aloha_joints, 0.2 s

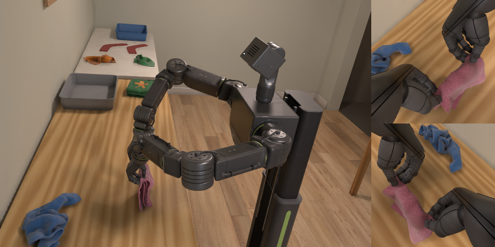R joints 103 32 -118 100 -84 51 -124, 490 -66 144, -46 12 -88, 87 25 -42, 4, tips 14 34 103, 16 51 105, 3 50 105, -11 46 103, -24 46 92. L joints 91 31 -102 97 87 -62 57, 492 34 144, -46 -11 -88, -86 27 42, 2, tips 15 -35 103, 16 -50 105, 3 -49 105, -10 -49 101, -23 -46 92. Torso joints 737. Base. Camera 551 1151 964, -16 -88 -46, -99 13 10
[1.590, 0.534, -1.776, 1.699, 1.515, -1.083, 1.003, 0.03, 0.015, -0.035, 0.103, 0.016, -0.050, 0.105, 0.003, -0.049, 0.105, -0.010, -0.049, 0.101, -0.023, -0.046, 0.092, 1.806, 0.564, -2.067, 1.753, -1.473, 0.883, -2.157, 0.05, 0.014, 0.034, 0.103, 0.016, 0.051, 0.105, 0.003, 0.050, 0.105, -0.011, 0.046, 0.103, -0.024, 0.046, 0.092, 0.737, 0.000, 0.000, 0.000]

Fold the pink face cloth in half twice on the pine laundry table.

[1.582, 0.530, -1.778, 1.685, 1.513, -1.078, 0.993, 0.00, 0.016, -0.055, 0.093, 0.017, -0.036, 0.100, 0.004, -0.043, 0.102, -0.010, -0.049, 0.101, -0.023, -0.046, 0.092, 1.797, 0.560, -2.068, 1.740, -1.474, 0.879, -2.164, 0.00, 0.016, 0.057, 0.092, 0.016, 0.037, 0.100, 0.004, 0.043, 0.102, -0.010, 0.045, 0.102, -0.023, 0.046, 0.092, 0.737, 0.000, 0.000, 0.000]
